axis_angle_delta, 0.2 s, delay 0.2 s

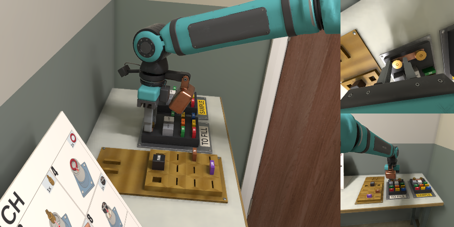R 499 -391 48, 0 -1 -100, -46 -89 0, 31. Camera 710 424 521, -27 -84 -46, -96 27 7

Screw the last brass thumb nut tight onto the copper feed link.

position: 0.0 0.0 0.1; rotation: 0.00 0.00 1.00 26.3
